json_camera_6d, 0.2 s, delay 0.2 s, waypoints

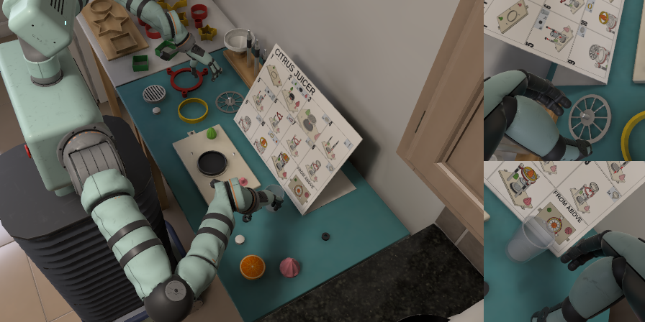R 53 134 1257, 1 58 82, 87 -40 28, 64, tips 13 2 105, 18 78 106, 4 78 105. L -120 -272 1522, 1 59 81, -98 -15 12, 43, tips 12 -12 105, 17 -67 105, 3 -67 105. Base. Camera 1999, -1 -59 -81
{"right": {"position": [0.053, 0.134, 1.257], "rotation": [-0.492, -0.709, 0.505, 0.870, -0.405, 0.280], "gripper": 0.064, "thumb": [0.013, 0.002, 0.105], "index": [0.018, 0.078, 0.106], "middle": [0.004, 0.078, 0.105]}, "left": {"position": [-0.120, -0.272, 1.522], "rotation": [-0.194, 0.793, -0.578, -0.981, -0.150, 0.123], "gripper": 0.043, "thumb": [0.012, -0.012, 0.105], "index": [0.017, -0.067, 0.105], "middle": [0.003, -0.067, 0.105]}, "base": [0.000, 0.000, 0.000]}

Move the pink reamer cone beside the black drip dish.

{"right": {"position": [0.105, 0.206, 1.221], "rotation": [-0.384, -0.746, 0.544, 0.923, -0.315, 0.219], "gripper": 0.066, "thumb": [0.013, 0.000, 0.105], "index": [0.018, 0.079, 0.106], "middle": [0.004, 0.078, 0.105]}, "left": {"position": [-0.119, -0.272, 1.522], "rotation": [-0.194, 0.793, -0.577, -0.981, -0.151, 0.122], "gripper": 0.043, "thumb": [0.013, -0.011, 0.105], "index": [0.017, -0.068, 0.106], "middle": [0.003, -0.067, 0.105]}, "base": [0.000, 0.000, -0.001]}
